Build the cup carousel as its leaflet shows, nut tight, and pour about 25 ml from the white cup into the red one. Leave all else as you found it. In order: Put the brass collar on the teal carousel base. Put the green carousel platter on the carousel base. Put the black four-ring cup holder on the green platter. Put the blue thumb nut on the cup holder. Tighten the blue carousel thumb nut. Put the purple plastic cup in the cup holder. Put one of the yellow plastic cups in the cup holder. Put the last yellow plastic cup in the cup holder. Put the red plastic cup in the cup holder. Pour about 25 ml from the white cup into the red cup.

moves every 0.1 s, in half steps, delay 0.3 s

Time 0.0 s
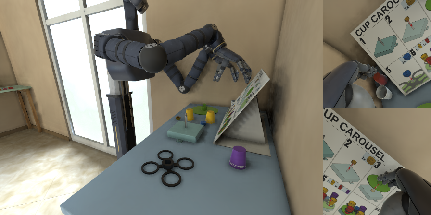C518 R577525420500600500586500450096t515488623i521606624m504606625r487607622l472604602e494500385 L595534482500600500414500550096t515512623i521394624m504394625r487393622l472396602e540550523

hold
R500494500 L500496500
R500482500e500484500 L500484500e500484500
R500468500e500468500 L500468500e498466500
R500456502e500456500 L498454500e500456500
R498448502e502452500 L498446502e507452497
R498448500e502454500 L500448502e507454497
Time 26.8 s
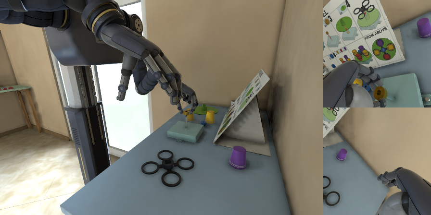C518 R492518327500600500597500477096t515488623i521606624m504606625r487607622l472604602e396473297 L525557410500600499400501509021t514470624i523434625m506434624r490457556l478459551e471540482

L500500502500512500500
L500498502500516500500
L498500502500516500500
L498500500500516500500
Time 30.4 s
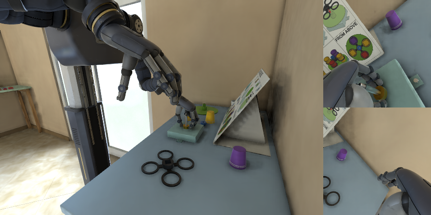C518 R493518327500600500597500477096t515488623i521606624m504606625r487607622l472604602e396473297 L525573410500600499410500544031t514475624i524429625m506429625r490457557l478459552e475537497

L500496500t500499500r500500503l500500503
L500476500r500500502l500500502
L500452500r500500502e519496497
L500426500e526496488
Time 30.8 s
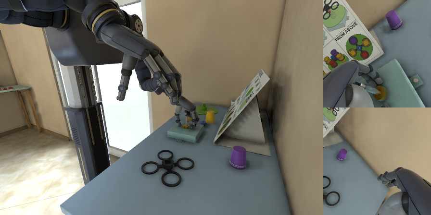C518 R493518327500600500597500477096t515488623i521606624m504606625r487607622l472604602e396473297 L525573410500600499410500544039t515481624i524427625m506427625r490459563l478461557e475537497

L502406502t500504500i500495500m500495500r500501502l500500501
L505400509t500507500i500493500m500493500
L511408520
L528444550502496500500
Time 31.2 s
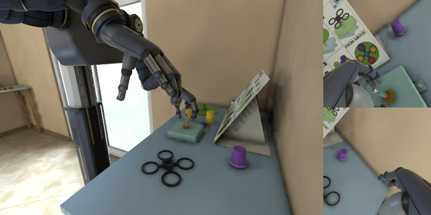C518 R493518327500600500597500477096t515488623i521606624m504606625r487607622l472604602e396473297 L526557410500600498410501543039t515480624i524426625m506426626r490459565l478461559e480537494

L543482579502494500500
L549504592500492500500
L548510594500492500500
L549510592500492500500
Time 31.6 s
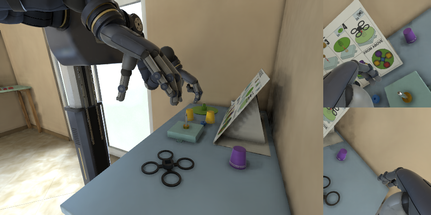C518 R493518327500600500597500477096t515488623i521606624m504606625r487607622l472604602e396473297 L533545423500600499409500541051t515486624i524420625m506420626r490460566l478461559e485535498

L549512590502492500500
L549512590502492500500
L549512590500492500500
L549512592500492500500e487460563
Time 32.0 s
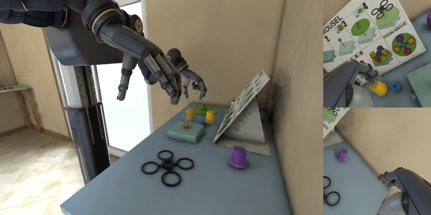C518 R492518327500600500597500477096t515488623i521606624m504606625r487607622l472604602e396473297 L543547443500600499406500535051t515486624i524420625m506420626r490460566l478461559e482528516

L549510592500492498500
L549510592500492498500
L549512590502492500500
L549512590502492500500
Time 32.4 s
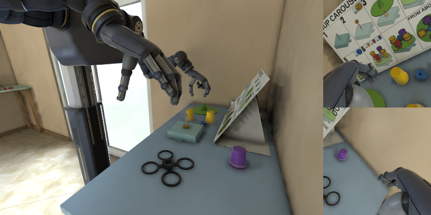C518 R493518328500600500597500477096t515488623i521606624m504606625r487607622l472604602e396473297 L553549461500600499405500530051t515486624i524420625m506420626r490460566l478461559e479520529

L548516588500492498500
L538538574500494498500
L527562554500496500500
L514566527
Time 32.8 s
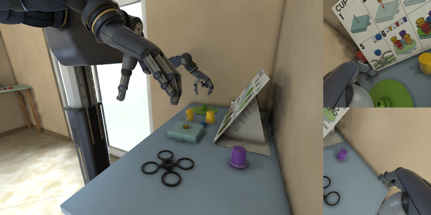C518 R493518327500600500597500477096t515488623i521606624m504606625r487607622l472604602e396473297 L565553483500600499403500524051t515486624i524420625m506420626r490460566l478461559e476513536

L503554507
L500530498
L500510498
hold
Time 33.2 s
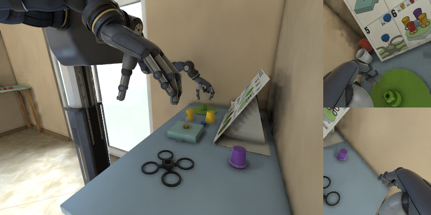C518 R493518327500600500597500477096t515488623i521606624m504606625r487607622l472604602e396473297 L567566488499600499403500523051t515486624i524420625m506420626r490460566l478461559e474515535

hold
L498516500
L500534500
L500538500502500500500
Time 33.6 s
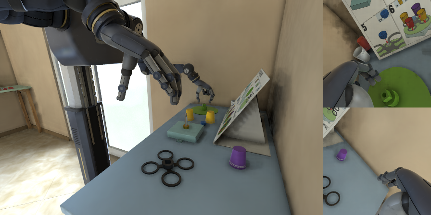C518 R493518327500600500597500477096t515488623i521606624m504606625r487607622l472604602e396473297 L567566488500600499403500523051t515486624i524420625m506420626r490460566l478461559e474516535

L500536500
L500532500
L500524502
L500514500
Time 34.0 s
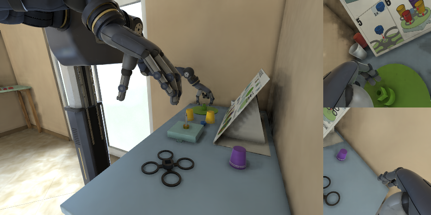C518 R493518327500600500597500477096t515488623i521606624m504606625r487607622l472604602e396473297 L567575488499600500403499523051t515486624i524420625m506420626r490460566l478461559e473518532

hold
hold
Lt500495500i500504500m500505500
Lt500488500i500512500m500512500
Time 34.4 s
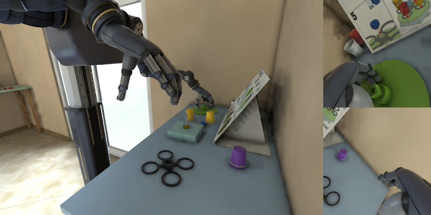C518 R493518327500600500597500477096t515488623i521606624m504606625r487607622l472604602e396473297 L567578488500600500403500523051t515486624i524420625m506420626r490460566l478461559e473519531

Lt500492500i500509500m500508500
Lt500491499i500503500m500503499r500500499
Lt500499500i500502500m500503500r499500500
Lt500499500m500502500
Lt501489498i499508499m500508498r500500498l501500499
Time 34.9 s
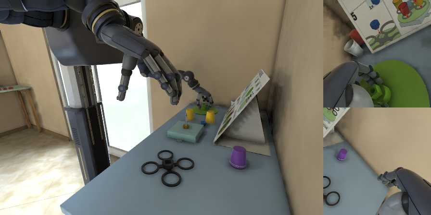C518 R493518327500600500597500477096t515488623i521606624m504606625r487607622l472604602e396473297 L567578488500600500403500523033t515478624i524429625m506429626r490460566l478461559e473519531

Lt502477493i499511497m500511496r500500497l501500497
L500496500t502477493
L500476500500502500500t502479494i499511497m500511496r500500497l501500497
L500448500500506500500t501482496i498510498m500510497r500500497
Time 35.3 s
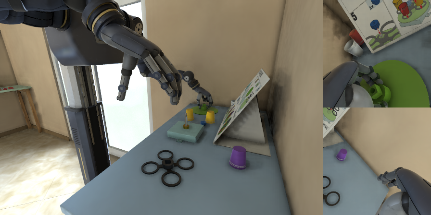C518 R493518327500600500597500477096t515488623i521606624m504606625r487607622l472604602e396473297 L567578488500600500403500523029t515476624i524431625m506431625r490460564l479461558e473519531

L500420502500512500500t501484496i498509498m500509497l501500498
L498400500500516500500t501486497i499508499m500508498r500500497l500500498
L495394491500518500500t501488497i499507499m500507498l500500498
L489402480500518500500t501489498i499506499m500506499r500499497l500500498
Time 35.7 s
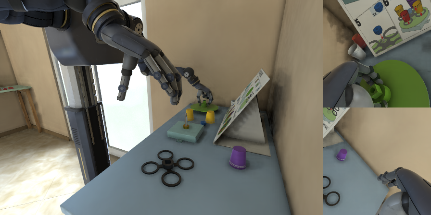C518 R493518327500600500597500477096t515488623i521606624m504606625r487607622l472604602e396473297 L567567488500600500404500527029t515475624i524431625m506432625r490460561l479460555e475514536

L474434451500520500500t500491498i499505499m500505499l500499498
L459470422500524502500t500493499i499504499m500504499
L452488406500524502500t500494499i500503499r500499499l500499499
L450496404500522500500t500495499m500503499r500498500l500499500
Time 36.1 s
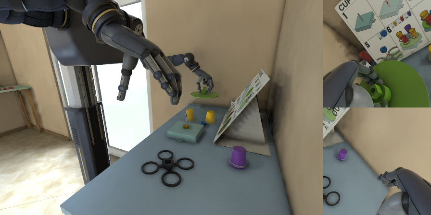C518 R493518328500600500597500477096t515488623i521606624m504606625r487607622l472604602e396473297 L563547480500600500410500543030t515476624i524431626m506431626r490460558l478460552e479506542

L450498404498522500500
L450498406498522500500i499502500r500499501l501500501
L448498405500522500500t501493499
L448498405500522500500t501492498i499503499
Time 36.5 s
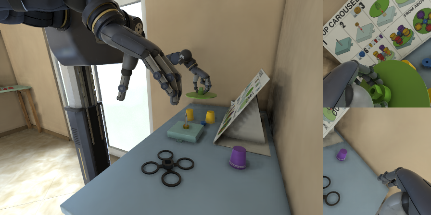C518 R493518327500600500597500477096t515488623i521606624m504606625r487607622l472604602e396473297 L553547462500600500417500556031t515477624i524431625m506431626r490458557l478459552e484509538

L450498404498522502500
L450498404498522502500t500493499
L450498406500522500500t500491498i500504499m500505498r499500499
L450498406500522500500t501489498i499506499m500506498l500499499
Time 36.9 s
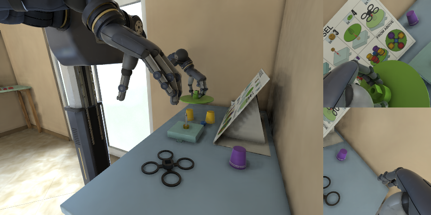C518 R493518327500600500597500477096t515488623i521606624m504606625r487607622l472604602e396473297 L542546441500600500428500569030t515476624i524431625m506431626r490458558l479459553e490516528

L450498406498522500500r500499498
L451500410498522500500i499505499
L463514435500516502500l500500499
L480524464500508502500
